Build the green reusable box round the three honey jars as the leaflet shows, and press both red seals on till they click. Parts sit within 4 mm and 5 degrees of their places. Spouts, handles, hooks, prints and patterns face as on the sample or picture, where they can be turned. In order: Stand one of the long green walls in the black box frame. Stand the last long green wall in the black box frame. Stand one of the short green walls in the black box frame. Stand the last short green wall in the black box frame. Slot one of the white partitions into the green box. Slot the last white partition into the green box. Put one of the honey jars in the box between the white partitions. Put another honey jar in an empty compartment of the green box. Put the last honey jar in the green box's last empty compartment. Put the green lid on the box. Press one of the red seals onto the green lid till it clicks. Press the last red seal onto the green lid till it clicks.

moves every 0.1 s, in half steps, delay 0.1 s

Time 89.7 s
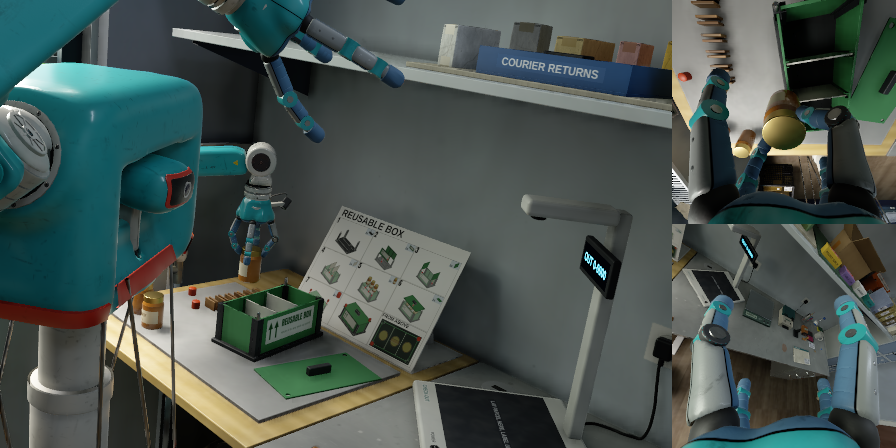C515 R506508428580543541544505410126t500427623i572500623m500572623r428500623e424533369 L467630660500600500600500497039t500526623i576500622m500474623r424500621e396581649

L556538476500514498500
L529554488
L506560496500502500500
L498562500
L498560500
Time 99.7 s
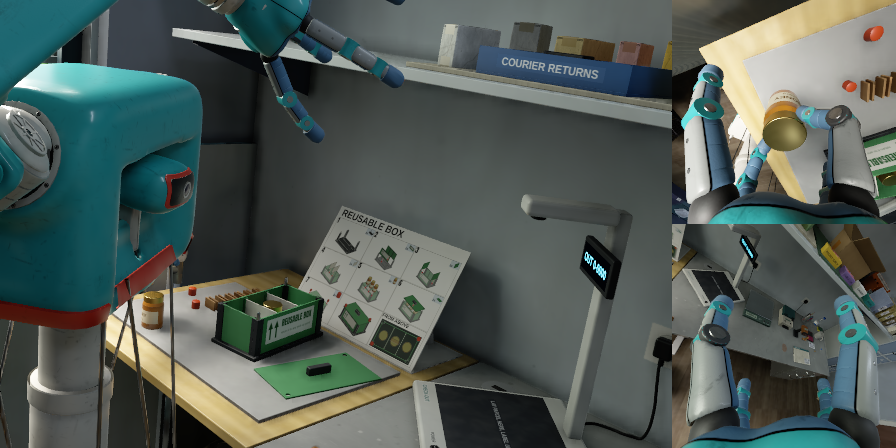C515 R506508428580543541544505410126t500427623i572500623m500572623r428500623e424532369 L401641670501600499531500595039t500526622i580500620m500474622r417500619e363588609

L556444474500480500500r502500501
L581468463500474500500r503500501e520514523
L595488458500468500500e534528524
L599498455500466500500e540530531
L601498455500466500500r502500501e535510545
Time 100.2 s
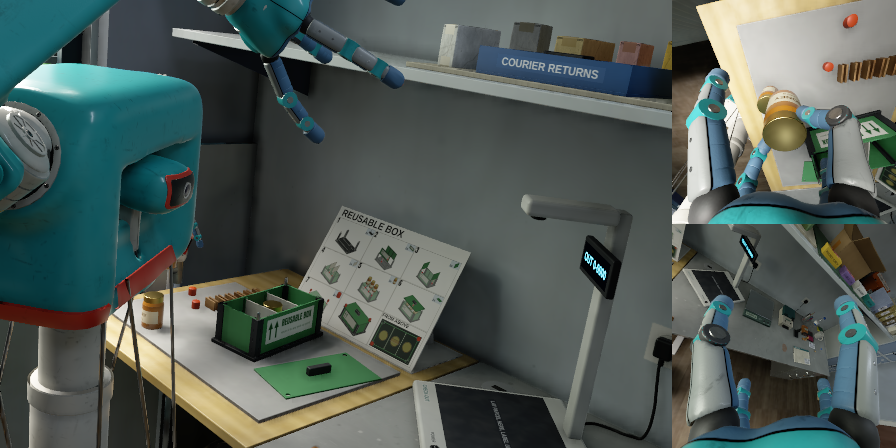C515 R506508428580543541544505410126t500427623i572500623m500572623r428500623e424533369 L418629662501600500513500599039t500526622i576500622m500474622r423500621e366590614

L601498455500466500500e534494560
L601498455500466498500e539488569
L601498455498466498500e551490572
L599496455498464498500e563488575
L599498455500464498500e573486573
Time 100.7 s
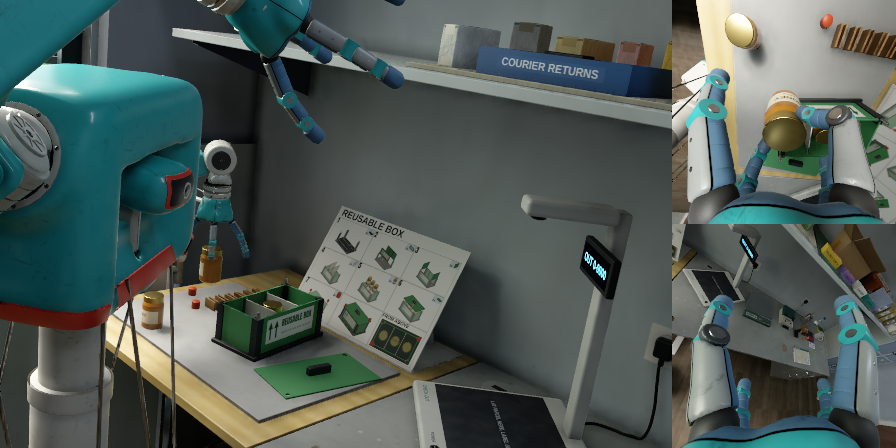C515 R506508428580543541544505410126t500427623i572500623m500572623r428500623e424533369 L446630650500600499481501598039t500526622i576500622m500474622r424500622e377590630

L595502456500468498500e579482570
L572522467500476500500e565482553
L541546481498484500500e539498523
L517558493e514514497
L504558498500498498500e501520486
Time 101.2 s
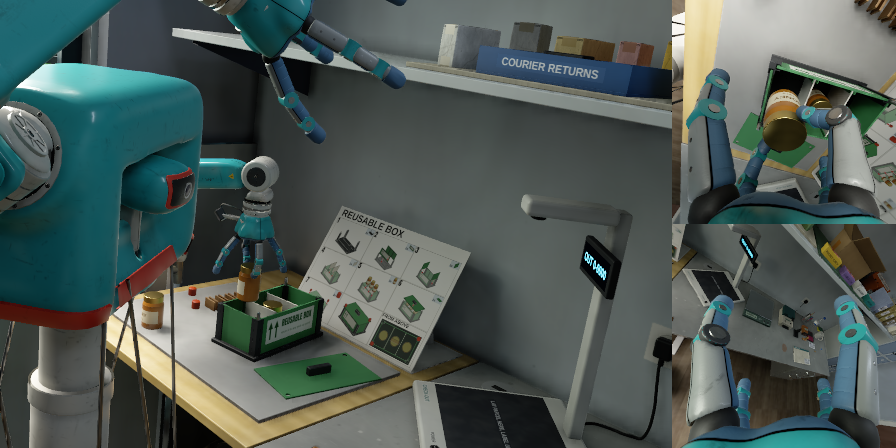C515 R506508428580543541544505410126t500427623i572500623m500572623r428500623e424533369 L467635640500600499458501591039t500526622i576500622m500474622r424500622e395586646

L500558500
L500558500
L500552500
L498544500
L498526500
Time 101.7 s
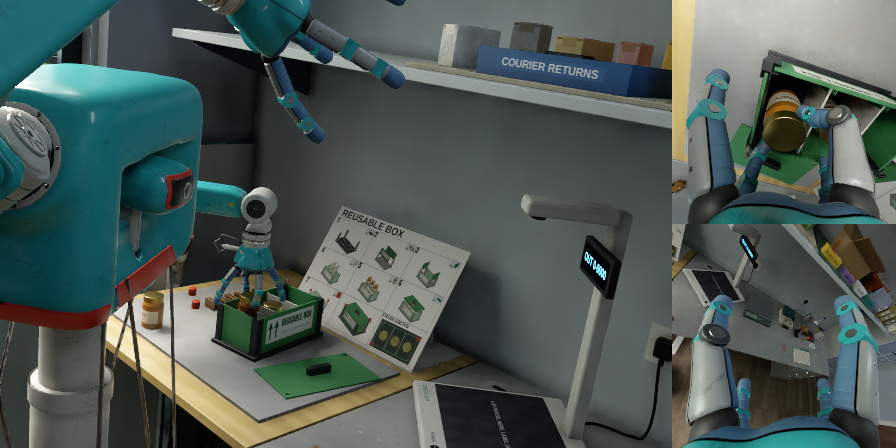C515 R506508428580543541544505410126t500427623i572500623m500572623r428500623e424533369 L468652640501600499457501590039t500526622i576500622m500474622r424500622e395592642

L500508500
L500500502
hold
hold
hold
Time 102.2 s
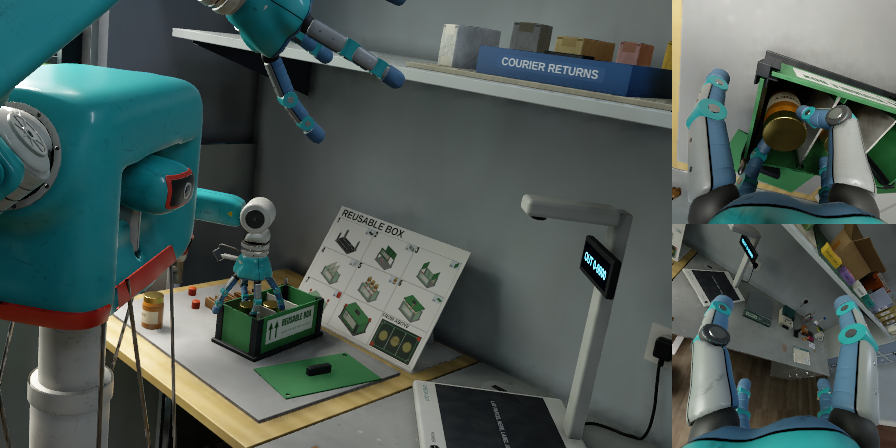C515 R506508428580543541544505410126t500427623i572500623m500572623r428500623e424533369 L468656640501600499457501590039t500526622i576500622m500474622r424500622e395593641

hold
hold
hold
L502506500
L504514500
L504514498
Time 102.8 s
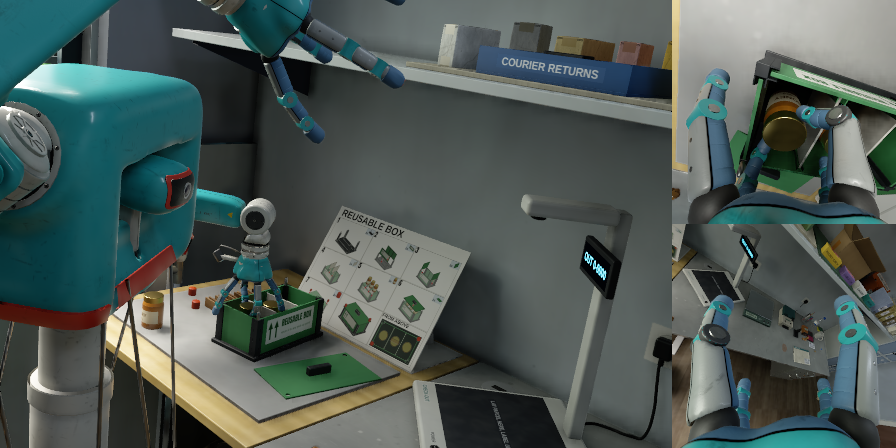C515 R506508428580543541544505410126t500427623i572500623m500572623r428500623e424533369 L468657640501600499457501590039t500526622i576500622m500474622r424500622e396594640

L502510500
L500504500
hold
hold
L500498500
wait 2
Lt500489496m500516494
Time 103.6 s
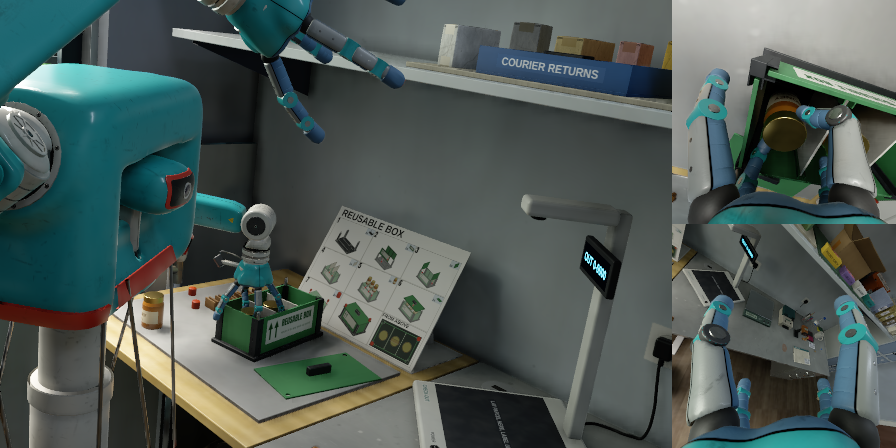C515 R506508428580543541544505410126t500427623i572500623m500572623r428500623e424533369 L468660640501600499457501590039t500527622i576500622m500474622r424500622e396595640

L498496500t500496499m500506499
Lt500501500m500499500
L498496500t500502500m500498500
L500494500t500503500m500497500
L500492500t500504500m500496500
L500482500t500505500i510500495m500494500r490500495
L498468500i514500492r486500492
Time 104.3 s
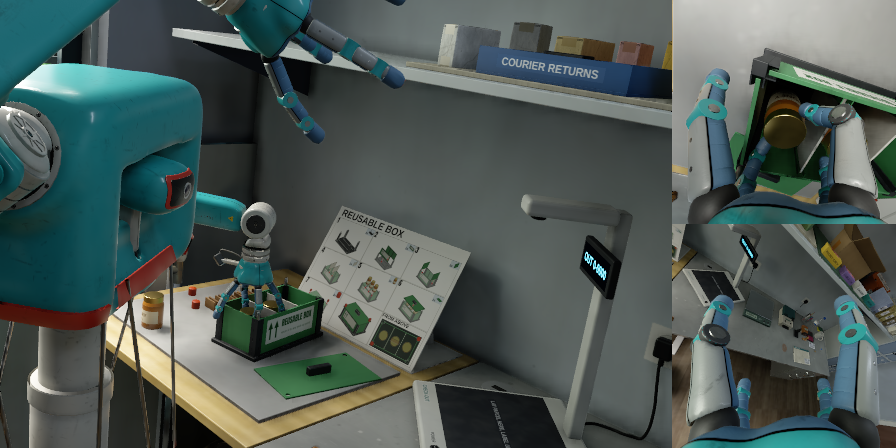C515 R506508428580543541544505410126t500427623i572500623m500572623r428500623e424533369 L468658640501600499457501590048t500531623i576500622m500470623r424500622e396594640

L494450502500498500500i516500490r487500492
L484440503500492500500t500501500m500498500r490500493
L449450511500474500500i508500494r491500493
L417470516500458500500t500502500i505500496m500498500
L396486521498448500500
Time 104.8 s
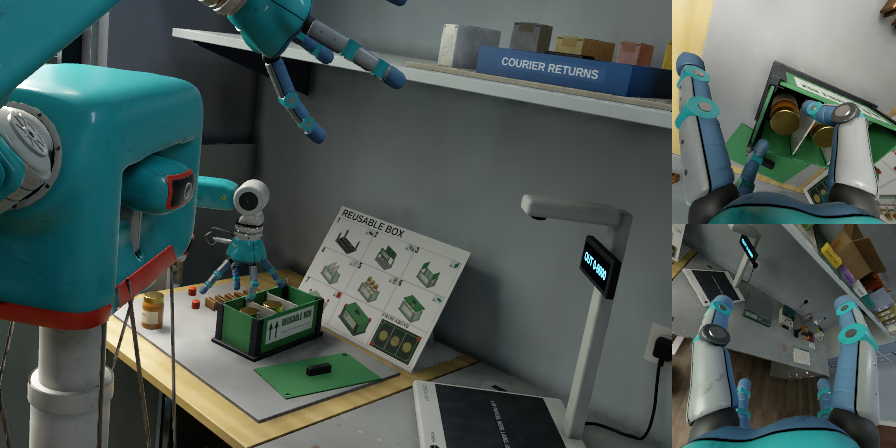C515 R506508428580543541544505410126t500427623i572500623m500572623r428500623e424533369 L461646642501600500445501583055t500534623i594500611m500465623r407500611e390590641

L392494523498446500500r498500498
L390498522500444502500i501500499
L392498521500446502500e428488417
L394498523500446500500e445512396
L394502523500446500500i501500499e463524391
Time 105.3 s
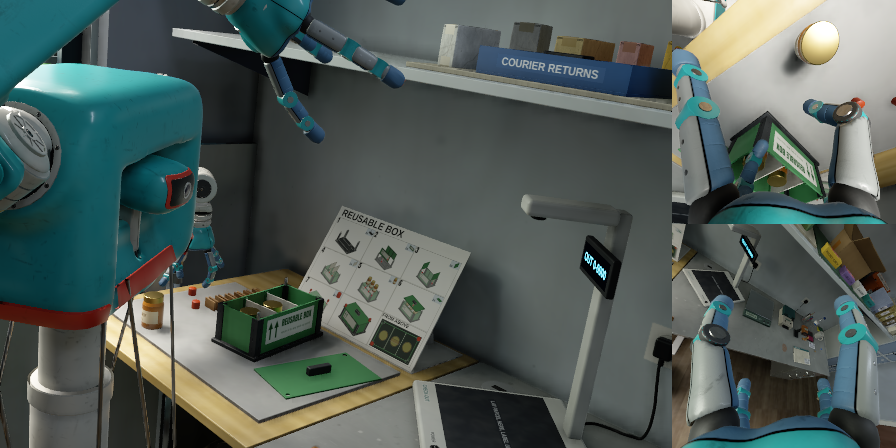C515 R506508428580543541544505410126t500427623i572500623m500572623r428500623e424532369 L431645648501600499411501545058t500536623i595500609m500464623r404500609e366584622

L402516519500450502500e483532403
L417530516500458502500e493526427
L451540509500476500500
L482542505500492500500
L498526502
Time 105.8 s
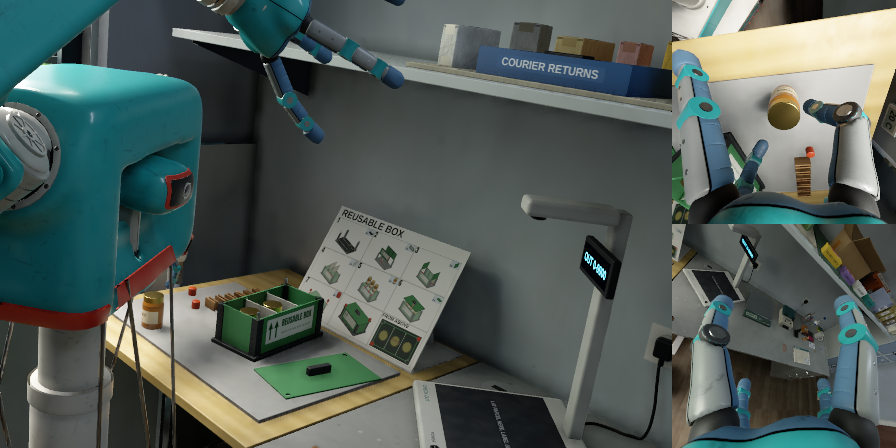C515 R506508428580543541544505410126t500427623i572500623m500572623r428500623e424533369 L411653652501600499401501511059t500536623i595500610m500464623r404500609e361591600

hold
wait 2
L500498500
hold
hold
L506512500
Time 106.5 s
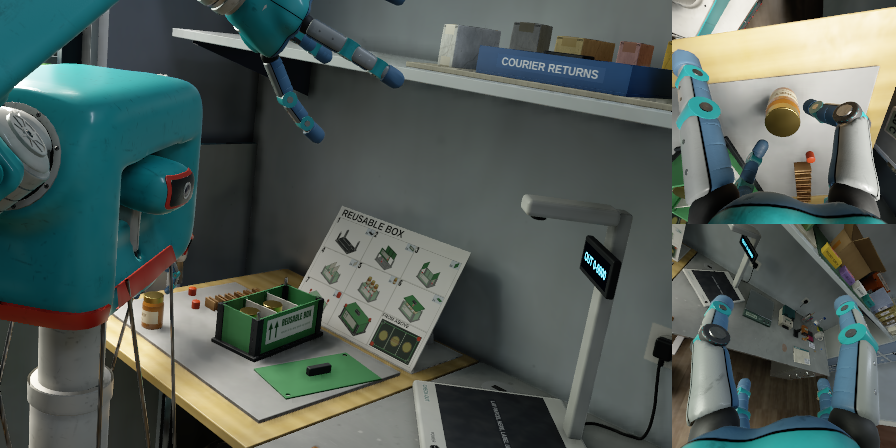C515 R506508428580543541544505410126t500427623i572500623m500572623r428500623e424533369 L411655652501600499401501511059t500536623i595500610m500464623r404500609e362592599

L510524503
L506526502
L502522500t500497500m500504500
L500514500t500489500m500512500
L500506500
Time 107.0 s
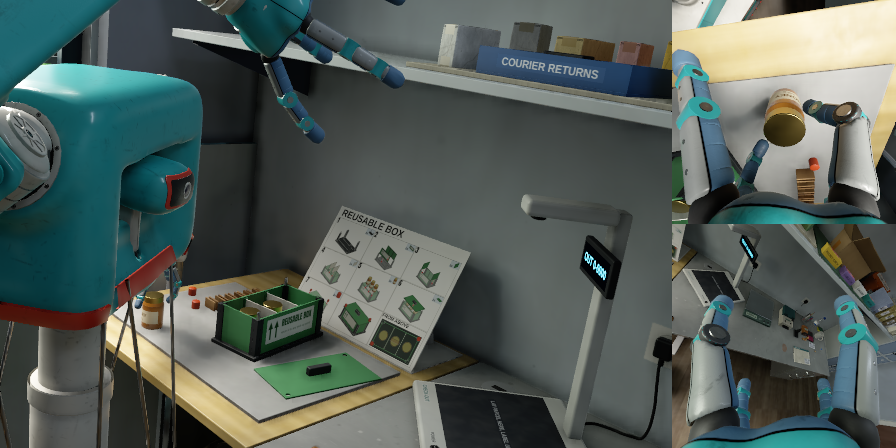C515 R506508428580543541544505410126t500427623i572500623m500572623r428500623e424533369 L412661652501600499401501511055t500534623i595500610m500466623r404500609e364594600

Lt500499500i501500499m500503499
Lt500494498i499500500m500510497r502500502
Lt500488495i497500502m500518492r504500504
Lt500484494i495500504m500522490r505500504
Li495500504r505500504
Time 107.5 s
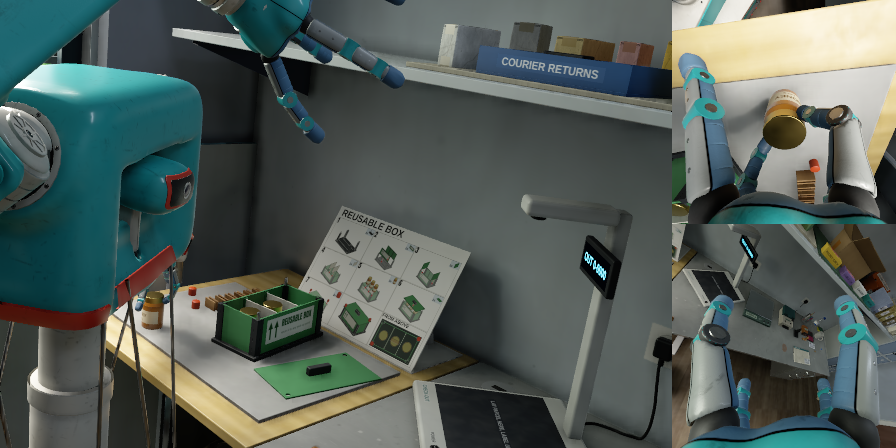C515 R506508428580543541544505410126t500427623i572500623m500572623r428500623e424533369 L412662652501600499401501511039t500527622i591500613m500474622r406500610e364595600

Lt500485494i497500503m500521491r505500504
L500492500i498500502r505500504
L500466500i498500501r506500504
L500434500r506500504
L498414500
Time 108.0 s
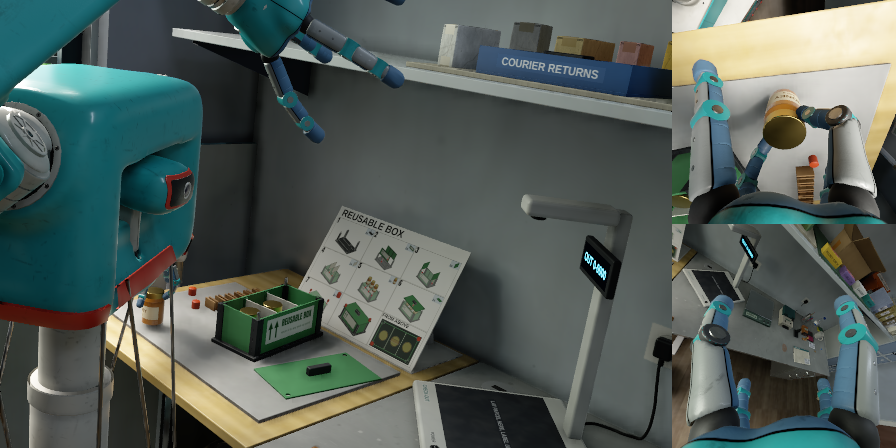C515 R506508428580543541544505410126t500427623i572500623m500572623r428500623e424533369 L412657652501600499401501511039t500526622i584500618m500474622r414500617e364594600

L500408500r505500503
L502408500500502500500
L510412501500504502500
L543432509500516500500
L577456517500528500500
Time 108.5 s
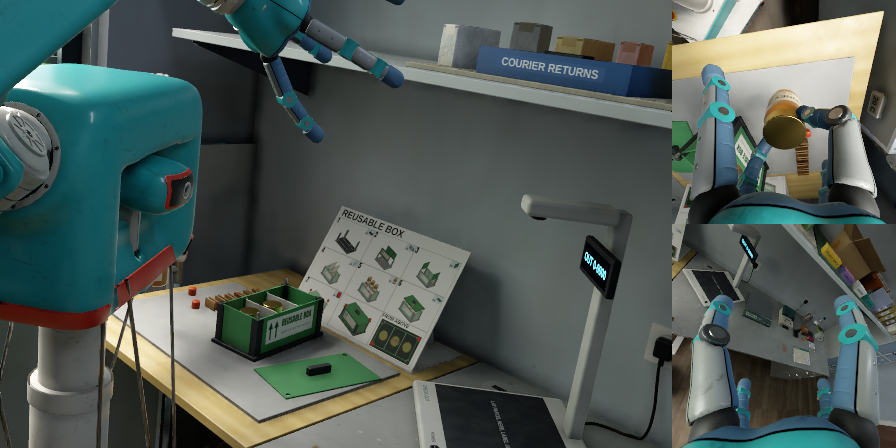C515 R505508428580543541544505410126t500427623i572500623m500572623r428500623e424533369 L414633652500600499401500514039t500527622i581500620m500474622r419500620e359585605

L601476523500536500500r502500501
L611492524500540500500
L611496524500542500500
L612496526500542498500e580492594
L614496526500542498500e582476592
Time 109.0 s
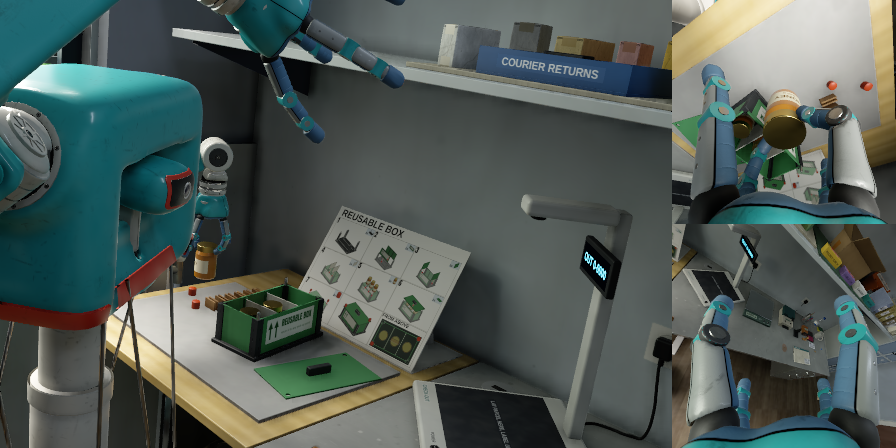C515 R506508428580543541544505410126t500427623i572500623m500572623r428500623e424533369 L442629659500600499412501548039t500527622i581500620m500474622r421500621e374587629

L611498524500542500500e589476582
L613498524500542500500e593468577
L611496524500542498500e598470563
L610494526500542498500
L607500523500540498500
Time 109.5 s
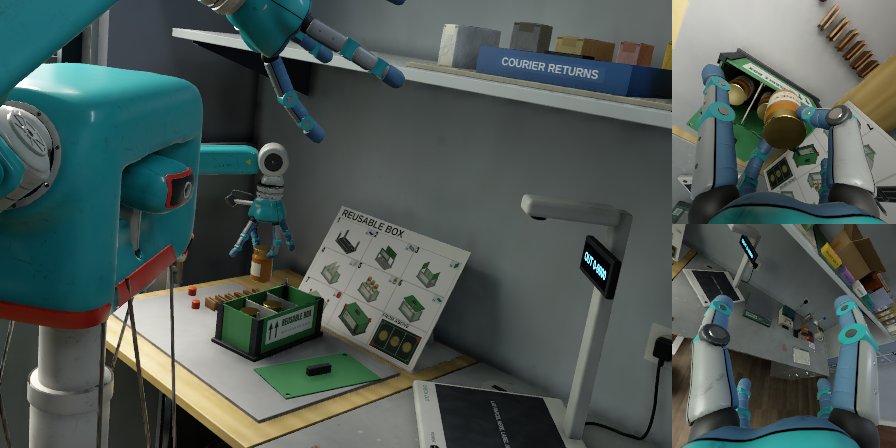C515 R506508428580543541544505410126t500427623i572500623m500572623r428500623e424532369 L473630665500600499439501579039t500526622i581500620m500474622r421500621e399580651

L585518518502530498500
L555538514502520500500
L526554508500512500500
L508560503
L500562498
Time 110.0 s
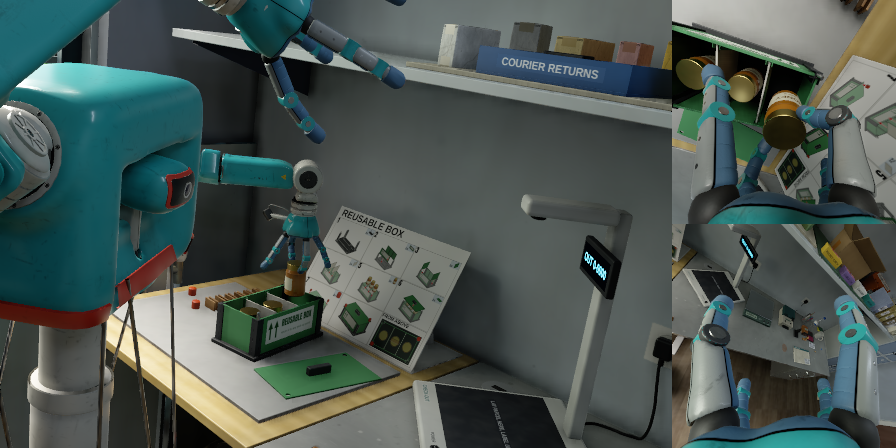C515 R506508428580543541544505410126t500427623i572500623m500572623r428500623e424533369 L490640669500600499457501590039t500527622i581500620m500474622r421500621e419581655

L498560500
L498556500
L498546500
L498528500
L500508500
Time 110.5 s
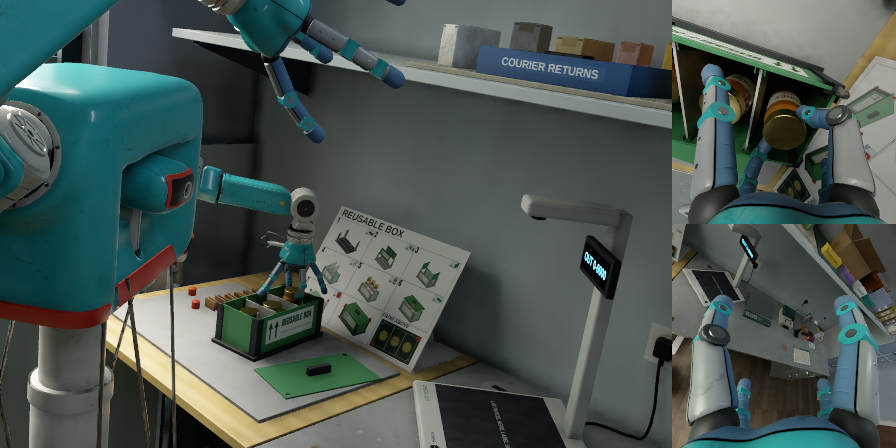C515 R506508428580543541544505410126t500427623i572500623m500572623r428500623e424532369 L490655669500600499457501590039t500527622i581500620m500474622r421500621e421588652

hold
hold
hold
hold
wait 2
L498506498
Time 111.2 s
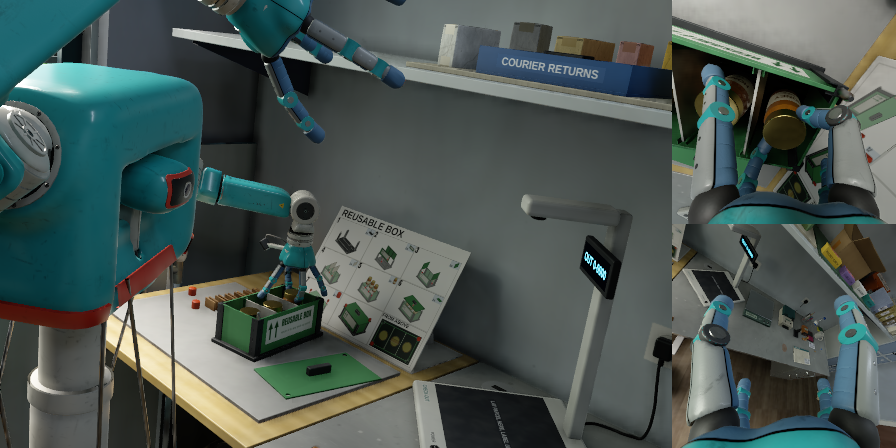C515 R506508428580543541544505410126t500427623i572500623m500572623r428500623e424532369 L490656669500600499457501590039t500527622i581500620m500474622r421500621e421588651

L500514496
L500514496
L500508498
L500504500
L500500500
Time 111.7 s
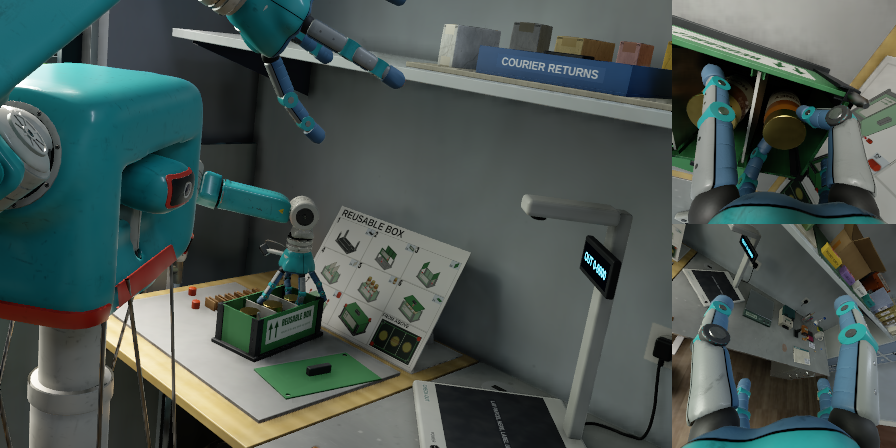C515 R506508428580543541544505410126t500427623i572500623m500572623r428500623e424532369 L490659669500600499457501590039t500526622i581500620m500474622r421500621e422590650

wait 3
Lt500492497i502500499m500511496
Lt500501500i501500500m500501500
L498498502t500502500m500499500
L498496500t500503500m500498500
Lt500503500m500497500
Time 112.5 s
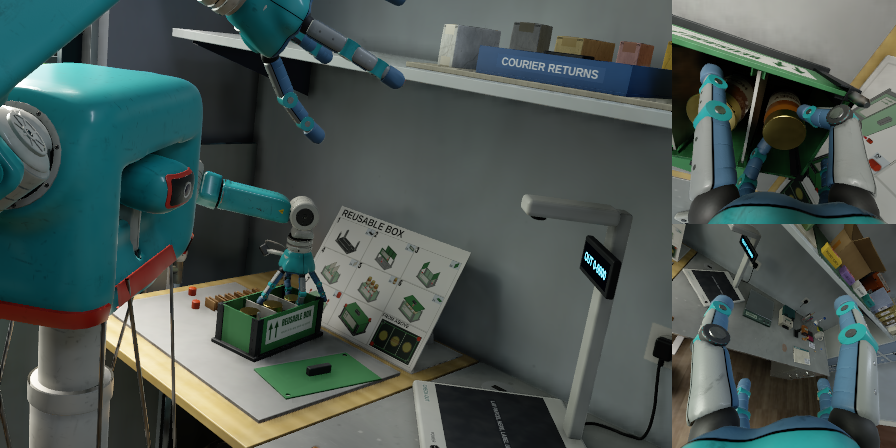C515 R506508428580543541544505410126t500427623i572500623m500572623r428500623e424532369 L490659669500600499457501590042t500528622i581500620m500473622r421500621e422590650

L500492500t500505500i504500497m500494500r495500497
L500480500i509500494r490500494
L500470500m500495501r487500491
L500460500t500502501i509500493e494492506
L498454500r492500494
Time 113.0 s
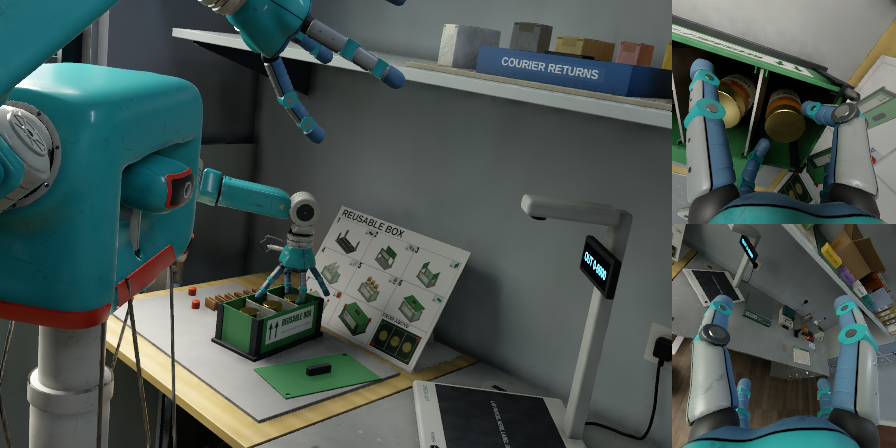C515 R506508428580543541544505410126t500427623i572500623m500572623r428500623e424532369 L490656669500600499457501590053t500534622i588500615m500467623r413500616e421588651

L500452500i506500495m500499500r494500495
L500458500i507500494
L498476500i506500495
L500490500r497500498
hold
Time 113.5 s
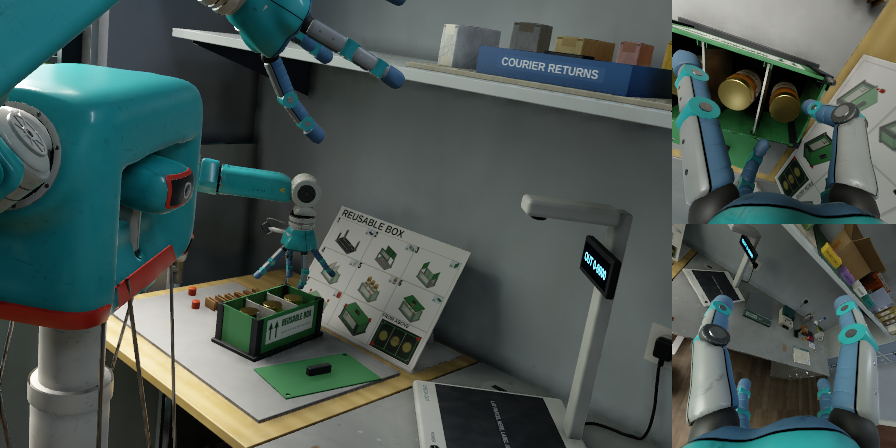C515 R506508428580543541544505410126t500427623i572500623m500572623r428500623e424532369 L490646669500600499457501590056t500535623i595500609m500465623r406500611e419585653

Lr497500497
Lr499500499
Lt500505502i497500503m500494502r503500503
Lt500518503i489500508m500482503r511500508
Lt500528502i481500513m500470502r519500513
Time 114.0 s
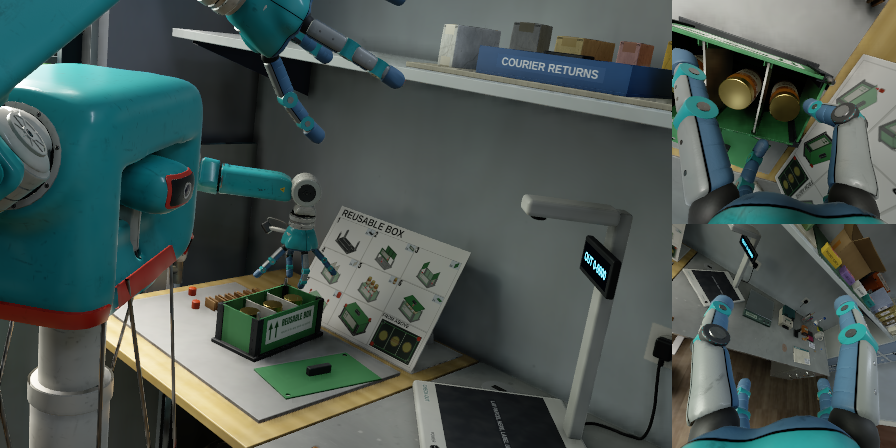C515 R506508428580543541544505410126t500427623i572500623m500572623r428500623e424533369 L490646669500600499457501590062t500538625i595500610m500462624r405500609e420585653

Lt500530498i480500512m500468498r520500512
Li485500508r515500508
Lt500512497
hold
Lt500502499
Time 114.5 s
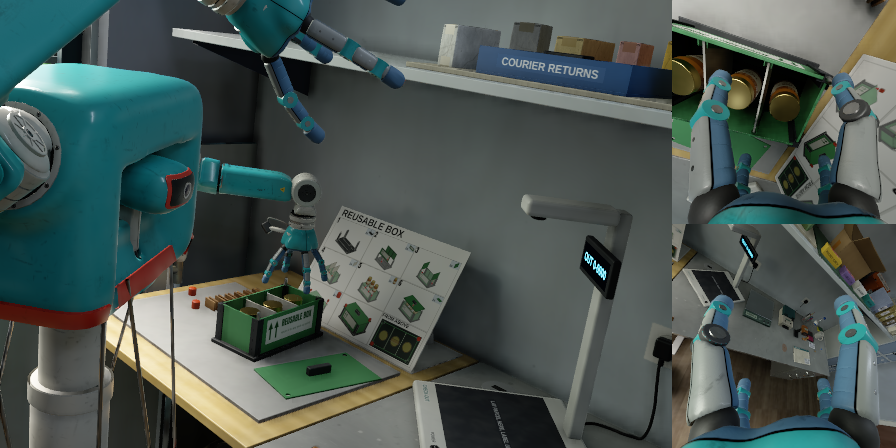C515 R506508428580543541544505410126t500427623i572500623m500572623r428500623e424533369 L490646669500600499457501590126t500572624i573500623m500428624r427500623e420585653

L500498494t500495500i495500500m500504500r505500500
L510498467500510500500t500487500i488500500m500512500r512500500
L525498436500522500500t500488500r511500500
L534498408500532500500t500490499i490500499m500510499r511500499
L540498392500536500500t500494499i490500499m500510499r511500499
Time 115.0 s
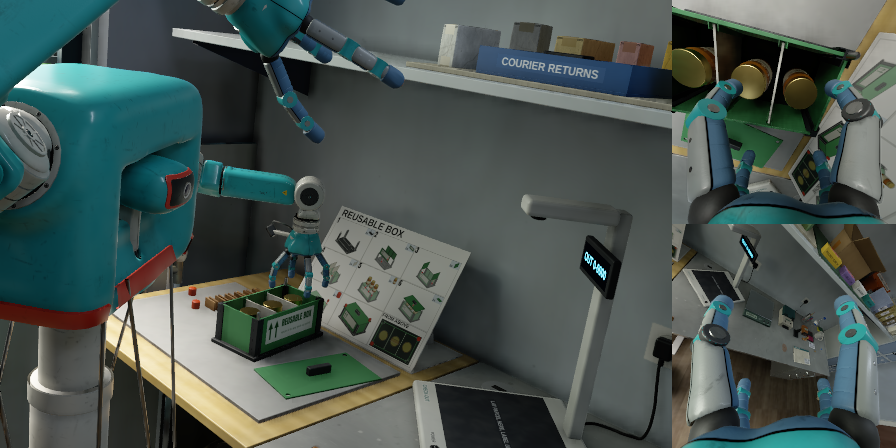C515 R506508428580543541544505410126t500427623i572500623m500572623r428500623e424533369 L494646659500600499467501594108t500561623i562500624m500439624r438500624e421586653

L540498386500538500500t500495500i489500500m500511500r511500500
L540498386500538500500t500495500i488500500m500512500r512500500
L542498387500538500500t500495500i488500500m500512500r513500500
L542504391500536500500t500493500i488500500m500512500r512500500e560532470
L534526410498530498500t500492500i488500500m500512500r512500500
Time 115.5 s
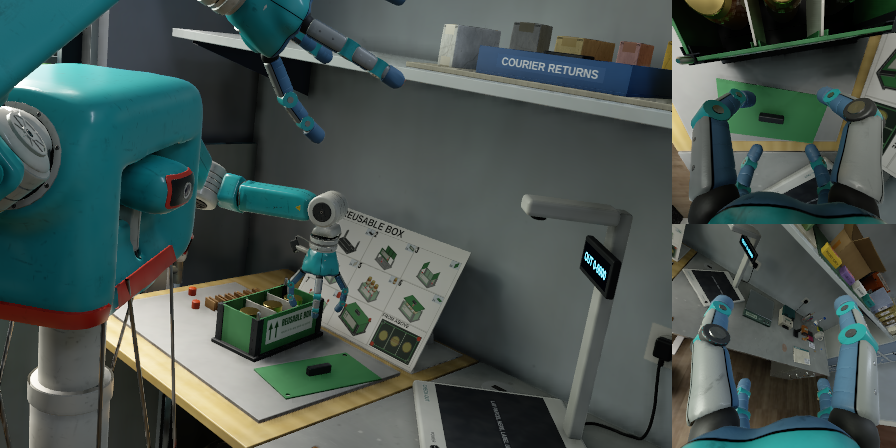C515 R506508428580543541544505410126t500427623i572500623m500572623r428500623e424532369 L505646628500600500503500600084t500552623i545500623m500455623r456500623e434591650

L522552437498522500500t500491500i488500500m500512500r512500500
L510572469t500491500i488500500m500512500r512500500
L503578490t500488500i489500500m500511500r510500500
L500572500500500498500t500488500i495500500m500505500r505500500
L500556502t500488500i496500500m500504500r504500500
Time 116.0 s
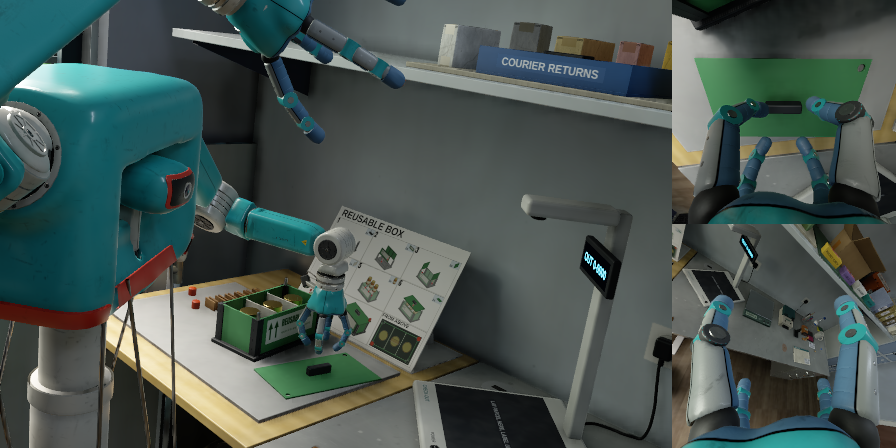C515 R506508428580543541544505410126t500427623i572500623m500572623r428500623e424533369 L509663616500600499516501599053t500538623i529500623m500471623r471500623e442599641

L498532502t500499500i496500499m500504499r504500499
Lt500495498i487500496m500512496r512500496
L498498500500500500500t500497500i499500500m500501500r501500500
Lt500492499i493500498m500507498r507500498
Lt500500501i505500502m500495502r495500502
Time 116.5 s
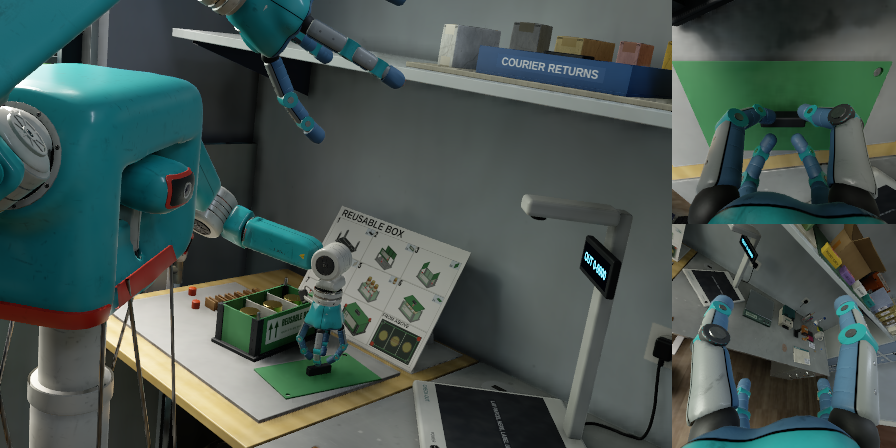C515 R506508428580543541544505410126t500427623i572500623m500572623r428500623e424532369 L509669616500600499516500599037t500528622i522500622m500478622r478500622e441602639

Lt500499500i499500500m500501500r501500500
Lt500500501i505500502m500495502r495500502
hold
hold
Li502500500m500498500r498500500
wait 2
L500512498
L500524496
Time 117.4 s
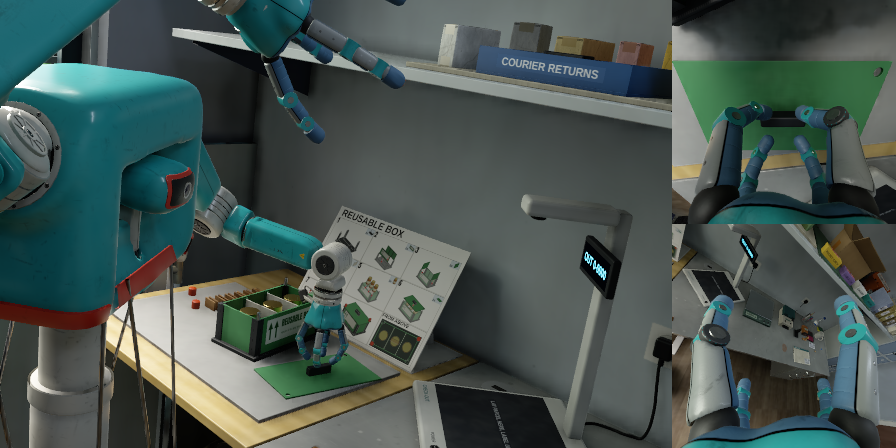C515 R506508428580543541544505410126t500427623i572500623m500572623r428500623e424533369 L509669616501600499516500599038t500526623i526500623m500474623r474500623e441602639

L500524496
L500518498t500495500i496500500m500504500r504500500
L500512500i495500500m500505500r505500500
L498506500t500495500i495500500m500505500
Lt500495500i495500500m500505500r505500500
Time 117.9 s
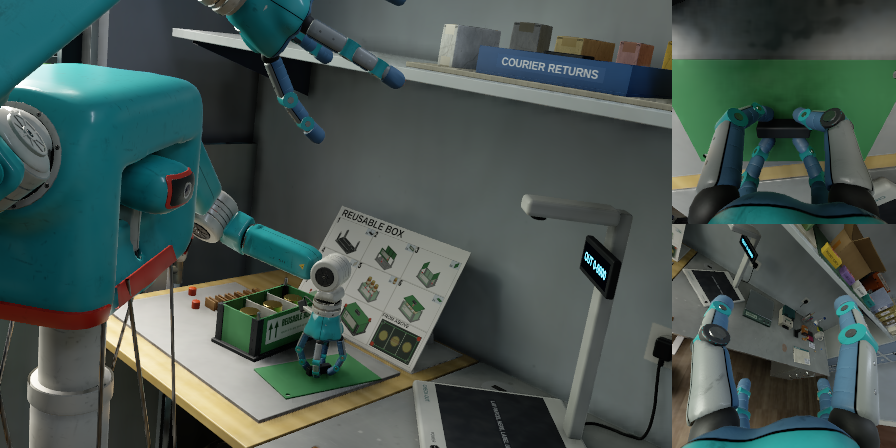C515 R506508428580543541544505410126t500427623i572500623m500572623r428500623e424533369 L510675615500600499516501599031t500522623i523500623m500477623r477500623e442603636

Lt500495500i495500500m500505500r505500500
Lt500495500i495500500m500505500r505500500
Lt500499500i495500500m500505500r505500500
Lt500498499i498500499m500502499r502500499
Lt500485492i481500489m500519489r520500489
L500494500t500473482i466500474m500534474r535500474
L500468500t500468474i459500461m500541461r541500461
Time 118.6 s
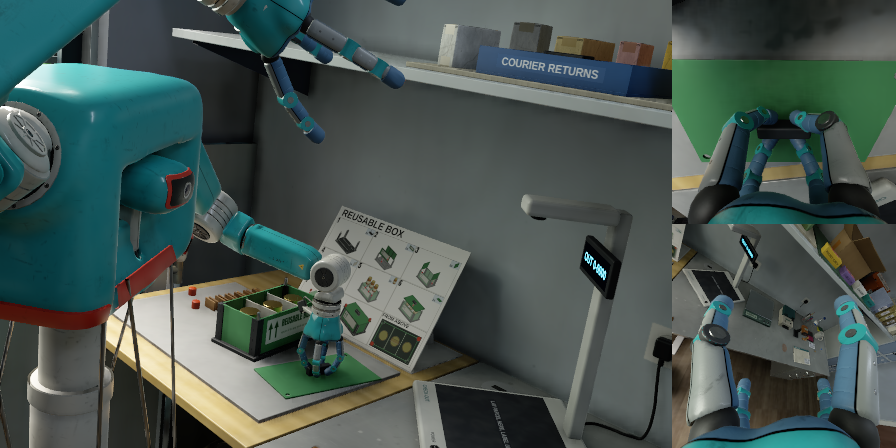C515 R506508428580543541544505410126t500427623i572500623m500572623r428500623e424533369 L509675615500600499516500599021t500517623i517500623m500483623r483500623e442604636

L500438500t500469476i461500464m500540464r540500463
L500420500t500470477m500540463
L498416500r540500462
L500414500t500471477
L498414502
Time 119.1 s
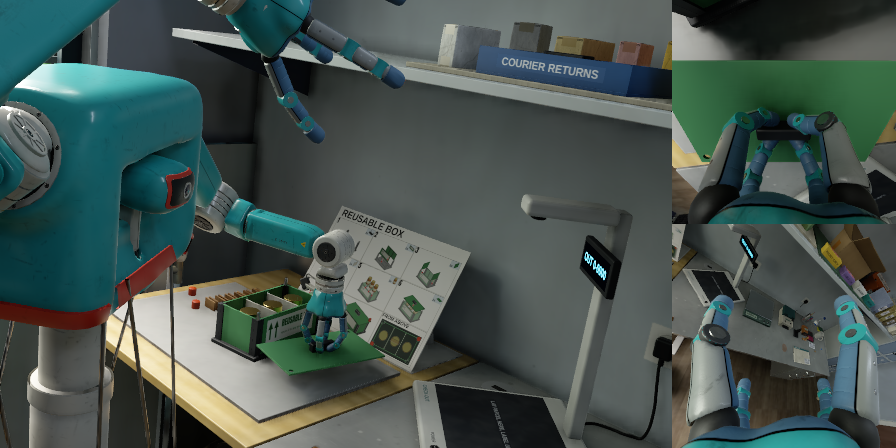C515 R506508428580543541544505410126t500427623i572500623m500572623r428500623e424532369 L509660615501600499516500599017t500514622i516500622m500484622r484500622e442599641

L489418515500496500500e492476522
L474428532500492500500
L454456559500486500500
L438482582500480500500
L430496591498478502500
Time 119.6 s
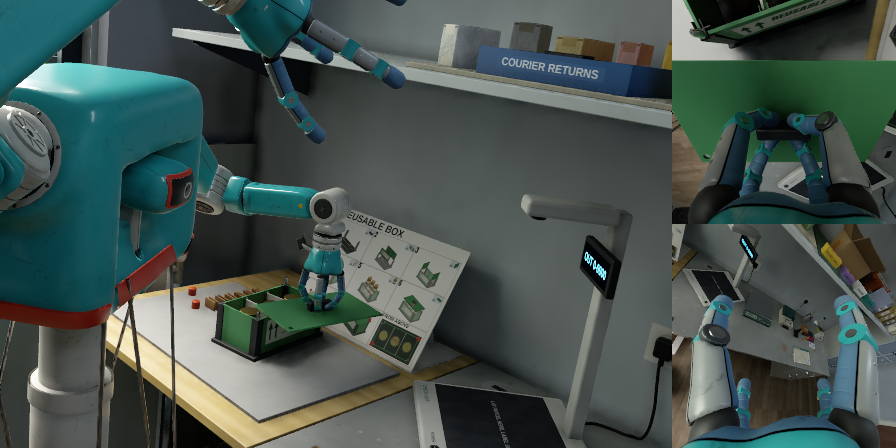C515 R506508428580543541544505410126t500427623i572500623m500572623r428500623e424532369 L504641623501600500510500599017t500514622i516500622m500484622r484500622e436591649

L429498593500478500500
L436504586500480500500
L443512576500480500500
L458518559500484500500
L471518540500490500500
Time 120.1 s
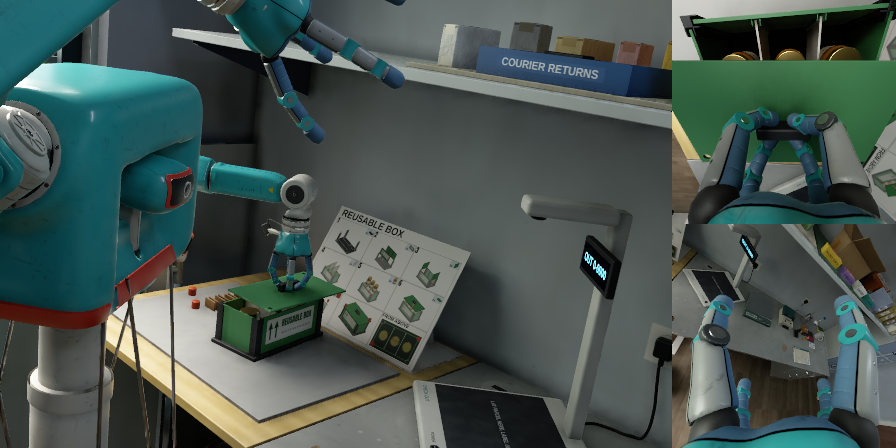C515 R506508428580543541544505410126t500427623i572500623m500572623r428500623e424532369 L486642647501600499490501599017t500514622i516500622m500484622r484500622e414583653

L485510519
L493504508
hold
hold
hold
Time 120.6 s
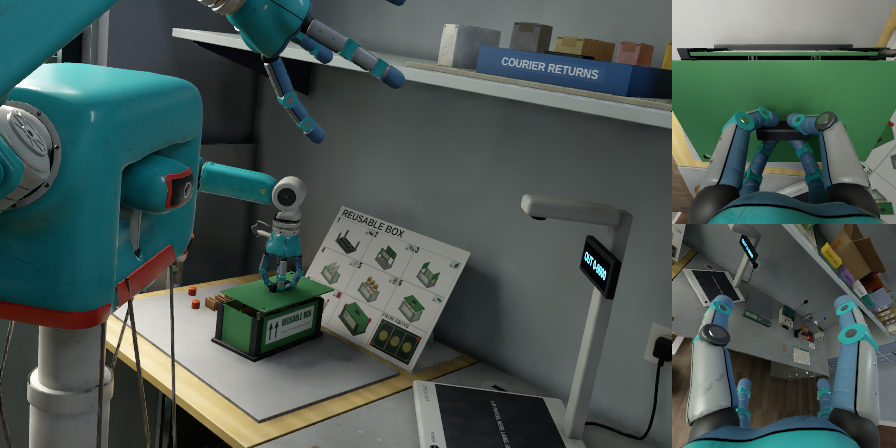C515 R506508428580543541544505410126t500427623i572500623m500572623r428500623e424532369 L482645652501600499485501599017t500514622i516500622m500484622r484500622e410583653

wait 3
L498498502
L494498504t500471478
L491500507498498500500
L491500507498498498500
L492500505498500498500
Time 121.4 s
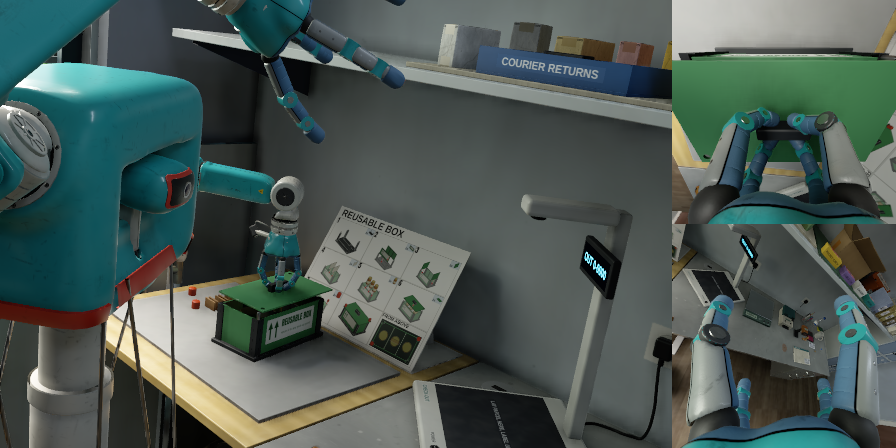C515 R506508428580543541544505410126t500427623i572500623m500572623r428500623e424532369 L481646653501600498485502599017t500514622i516500622m500484622r484500622e409583653

L490500505498500498500
L489502507498500498500
L494504506
L498506502
L500506500
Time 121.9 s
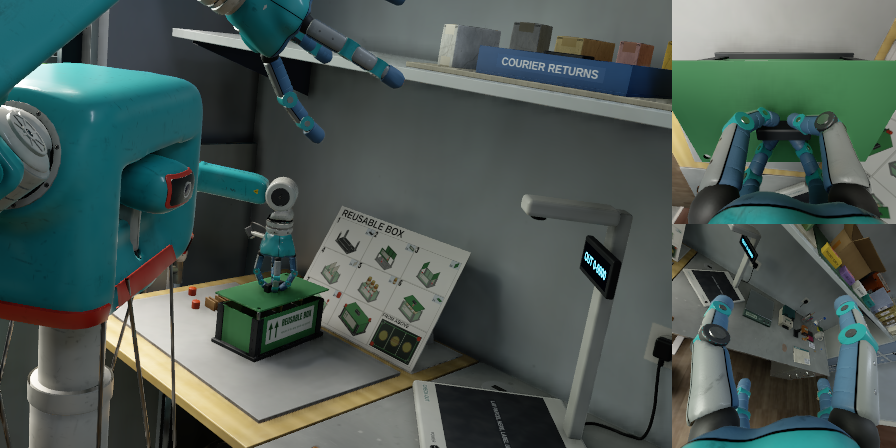C515 R506508428580543541544505410126t500427623i572500623m500572623r428500623e424532369 L479647655503600497485503599017t500514622i516500622m500484622r484500622e406583652

L500506500
L500506500
L500508500
L500510500t500472479i461499464m500540462r541499461
L500510500
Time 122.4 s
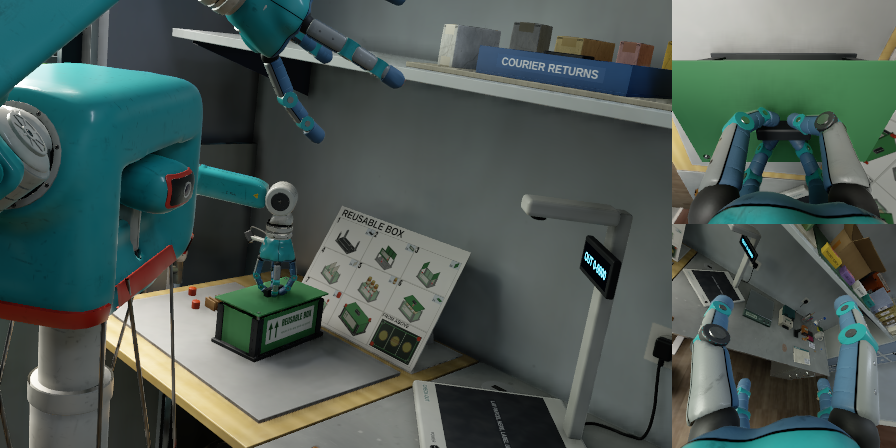C515 R506508428580543541544505410126t500427623i572500623m500572623r428500623e424532369 L479650655503600497485503599017t500514622i516500622m500484622r484500622e406584652

L500508500
L498508500
L498504500
L500500500
hold
hold
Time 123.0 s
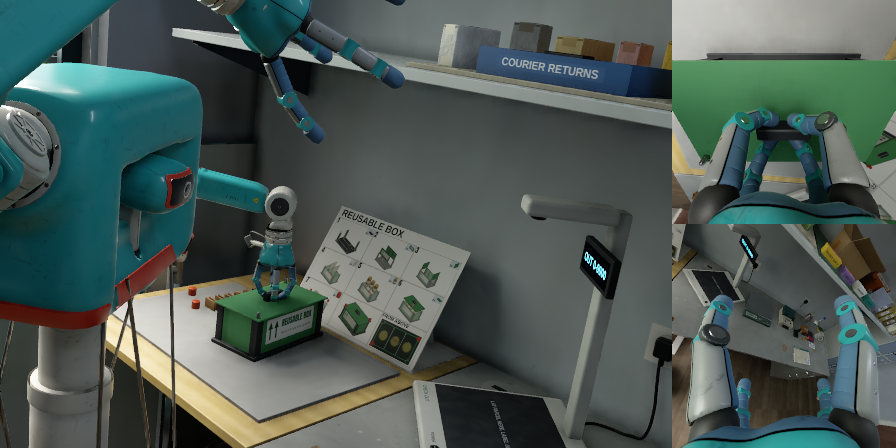C515 R506508428580543541544505410126t500427623i572500623m500572623r428500623e424532369 L479652655503600497485503599017t500514622i516500622m500484622r484500622e407585651

Lt500475483i464499471m499537469r537499468
L498498500t500489494i483499491m500518490r518499490
L498496500t500501500i501500500m500499500r499500500
Lt500502500i502500500m500498500r498500500
L500494500t500503500i503500500m500497500r497500500
L500492500t500503500i504500500m500497500r497500500
L500482500t500507500i507500500m500493500r493500500
L496468502t500508500i508500500m500493500r493500500
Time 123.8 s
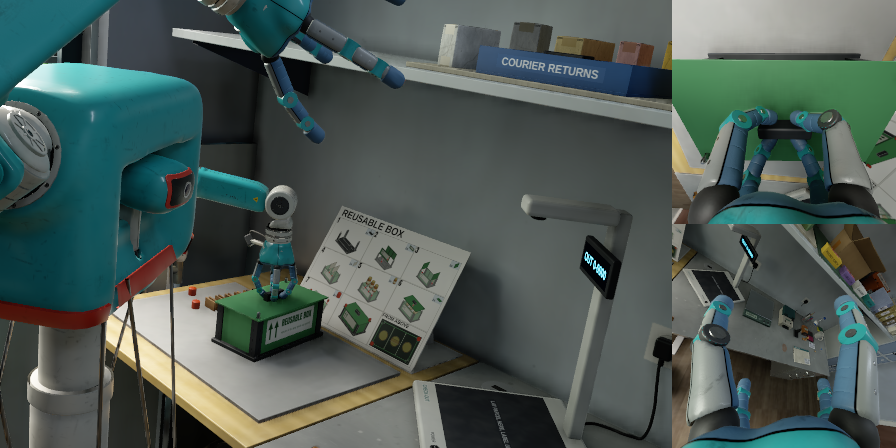C515 R506508428580543541544505410126t500427623i572500623m500572623r428500623e424532369 L479651655503600497485503599025t500519622i519500622m500480623r480500623e407585651

L479456513500506500500t500506500i505500500m500495500r495500500e478478506
L458454527500514500500t500502501i503500501e460468505
L431470545500522500500
L412488558502528502500t500498500i498500500m500502500r503500500
L403498565502530502500t500494498i491500497m500509497r509500497
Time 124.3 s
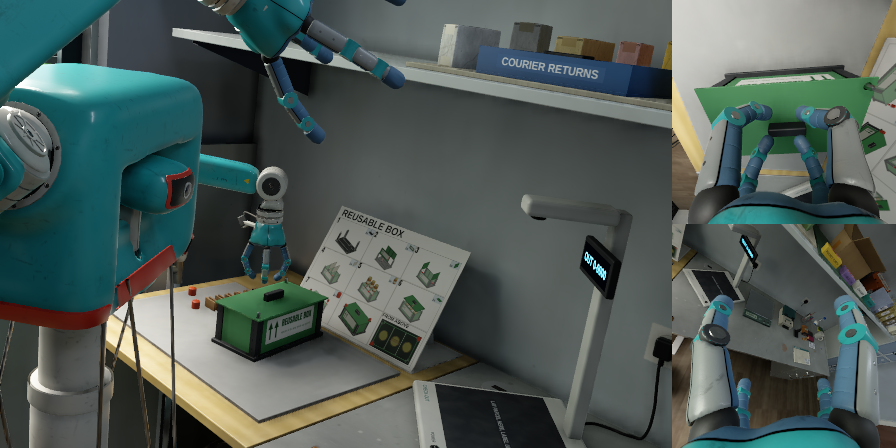C515 R506508428580543541544505410126t500427623i572500623m500572623r428500623e424532369 L470642661503600497494503600038t500526623i526500623m500474623r474500623e398577652

L401500565502530502500t500498500i497500500m500502500r502500500
L401498565502530502500t500494498i492500497m500508497r508500497
L403498565502530500500t500502501i503500501m500497501r498500501e448494470
L405506564502530500500t500502501m500498502e457522461
L414520556500528502500i504500502r496500502e470528466
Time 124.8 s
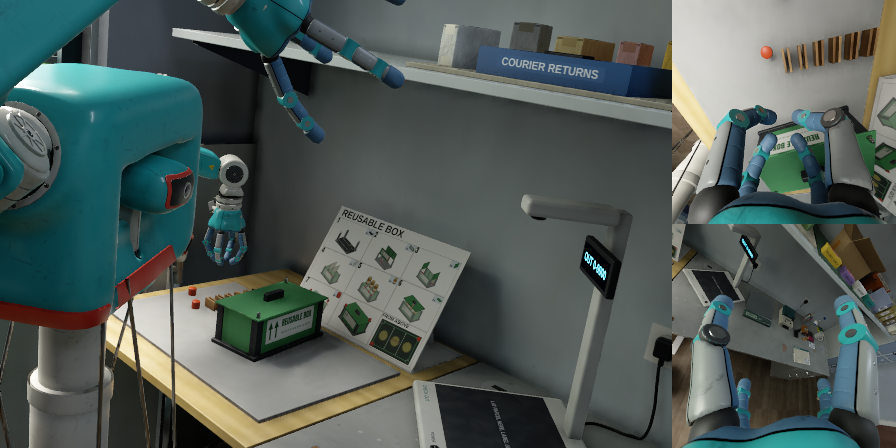C515 R506508428580543541544505410126t500427623i572500623m500572623r428500623e424533369 L444642679501600499522501598027t500520622i520500621m500480621r481500621e381569647

L443546538500520502500m500498501
L475570518
L494582506
L498580500502502500500
L500570500
